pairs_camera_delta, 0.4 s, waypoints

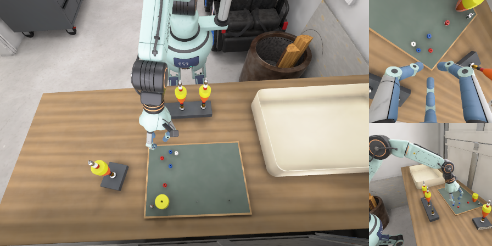R -93 56 627, -5 67 74, -98 13 -18, 34, tips 0 -25 147, 22 13 146, -22 12 146. Base. Camera 689, -4 -46 -89

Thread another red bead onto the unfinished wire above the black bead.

position x=+6 y=+64 z=+34 rotation rx=+1.0 ry=+1.2 rz=+1.2 grip=+1 thumb thumb_x=+0 thumb_y=+0 thumb_z=+0 index index_x=+0 index_y=+0 index_z=+0 middle middle_x=+0 middle_y=+0 middle_z=+0 | base forward=+0 left=+0 turn_left=+0.0
